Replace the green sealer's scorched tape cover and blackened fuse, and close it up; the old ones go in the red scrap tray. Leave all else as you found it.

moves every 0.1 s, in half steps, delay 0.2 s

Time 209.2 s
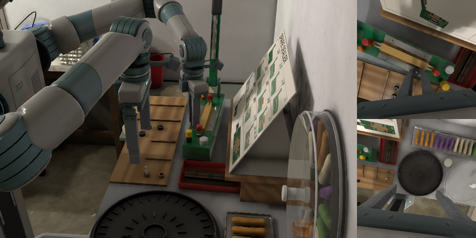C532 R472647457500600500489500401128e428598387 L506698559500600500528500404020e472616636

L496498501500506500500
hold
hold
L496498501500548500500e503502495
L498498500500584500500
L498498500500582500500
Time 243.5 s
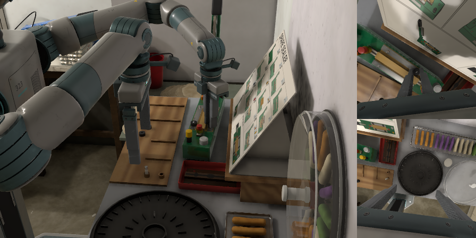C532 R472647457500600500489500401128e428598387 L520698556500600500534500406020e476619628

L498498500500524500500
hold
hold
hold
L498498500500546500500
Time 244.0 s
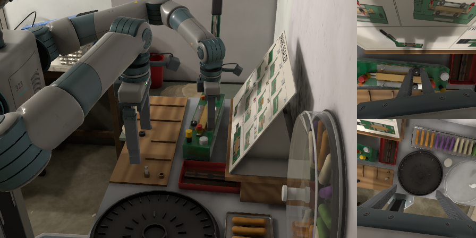C532 R472647457500600500489500401128e428598387 L520698556500600500501500400021e476620628

L498498500500582500500e501504498
L498498500500580500500
L496498501500548500500
hold
hold
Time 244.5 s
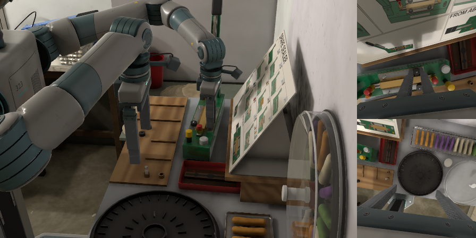C532 R472647457500600500489500401128e428598387 L520698556500600500465500406020e476620628

hold
hold
L498498500500500500510
hold
hold
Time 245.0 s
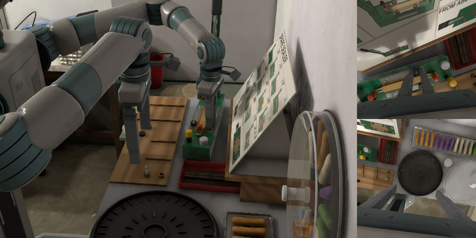C532 R472647457500600500489500401128e428598387 L520698556500600500462500408020e476620628

hold
L498494500
L498486500
L485474506500492500500
L465466515500476500500
L435466527500462500500
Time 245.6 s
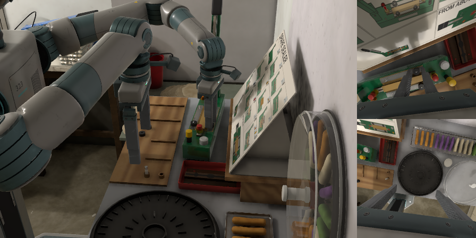C532 R472647457500600500489500401128e428598387 L520697556500600500463500407030e476619629

L405478539500454500500
L384488548500450500500
L373496553500448500500e452488578
L369498554498448500500e447488577
L369500554499448502500
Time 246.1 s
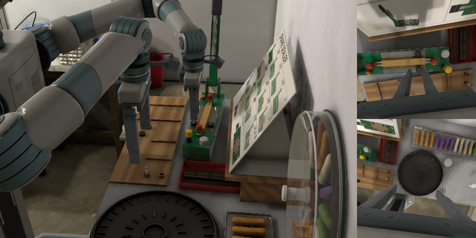C532 R472647457500600500489500401128e428598387 L502693563501600500493500400030e469616641

L367500552499450502500
L369502552500450502500
L376518548500450502500
L392546544500448502500e462524547
L420572533499448502500e477538531
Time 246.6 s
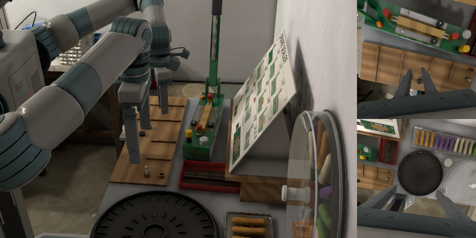C532 R472647457500600500489500401128e428598387 L475693574501600500529500404030e457615656

L451586519499450502500e495544512
L477574508500458502500
L492546502500474502500
hold
L498504499
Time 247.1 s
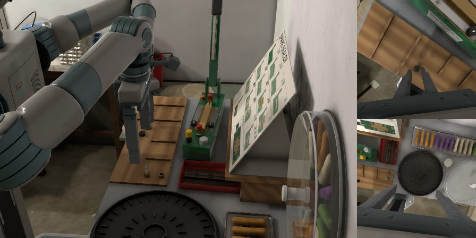C532 R473647457500600500489500401128e428598387 L465708578500600500558500419030e455622660

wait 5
L500498498
hold
hold
hold
L498512500500484500500
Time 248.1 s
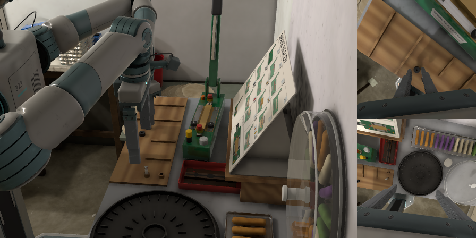C532 R472647457500600500489500401128e428598387 L465709578500600500559500419030e456623660

L500526500500470500500
L498530500500470500500
L498524500
hold
hold
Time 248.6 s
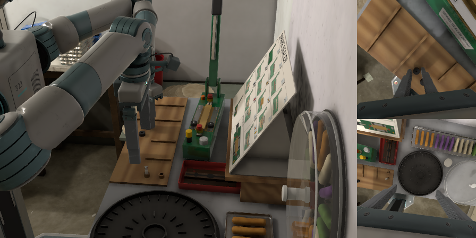C532 R472647457500600500489500401128e428598387 L465713578500600500570500429030e456626660

hold
hold
L500498500500500498482
hold
hold
L498498499500500500500
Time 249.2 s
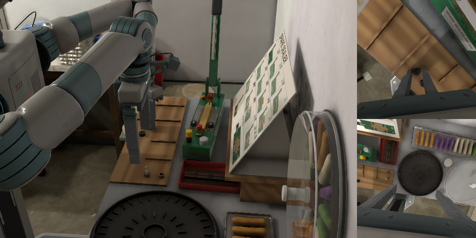C532 R472647457500600500489500401128e428598387 L465713578500600500570500429022e456626660

L498486499500492500500
L498462499500476500500
L500430500500462500500
L504400501500452500500e486444503
L527394501500450500500e488442501
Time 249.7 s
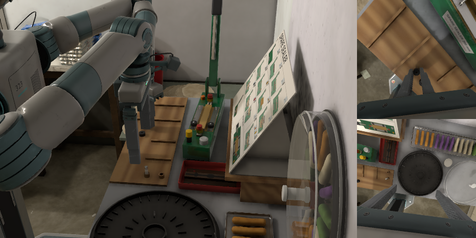C532 R472647457500600500489500401128e428598387 L466709578500600500578500437021e455624660

L561410505500448500500e493448496
L593440507500450502500
L616468510500450500500
L626486509500450500500
L631496510500448498500e529500468
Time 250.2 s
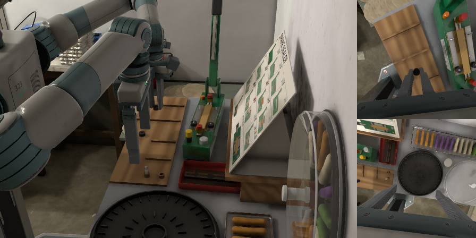C532 R472647457500600500489500401128e428598387 L479692579499600500595501469021e454615659

L631498510501448498500e534500462
L632498510501450496500e537500458
L631500510501450498500e540502453
L633500512501450498500e542506448
L622506510501450498500e542508446
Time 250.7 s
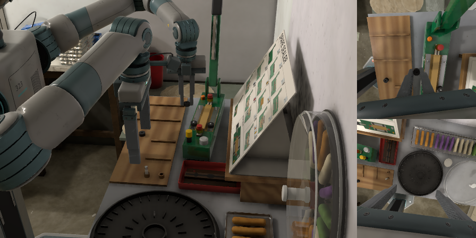C532 R472647457500600500489500401128e428598387 L506692581499600500600501505021e461615652

L603514509501450496500e537510451
L574516506501434496500e527508462
L540512504501404496500e516500475
L515506502501378498500
L502500501500362498500
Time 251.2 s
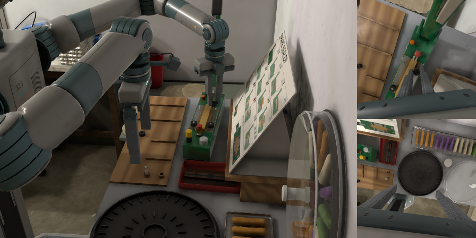C532 R473647457500600500489500401128e428598387 L526694582499600500588501548021e467616644

L498500500500382498500
L498498500500424500500
hold
hold
hold
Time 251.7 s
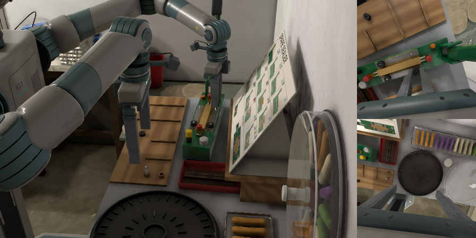C532 R472647457500600500489500401128e428598387 L527694583500600500535500594021e468615643

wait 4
L496498501
hold
hold
hold
L498500499
L498502499
L498508499
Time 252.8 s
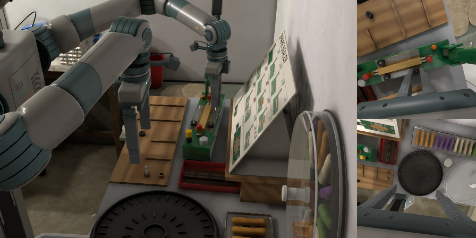C532 R472647457500600500489500401128e428598387 L526694583500600500535500594021e467615643

L496514501
L496518501
L496520501
L498514500
hold
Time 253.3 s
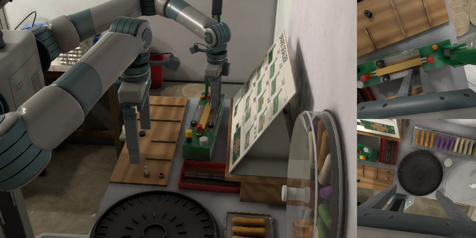C532 R472647457500600500489500401128e428598387 L526697583500600500535500594021e468616643

hold
L498500499500542500500
L498500499500584500500e503508497
L498500499500618500500
L498500499500630500500
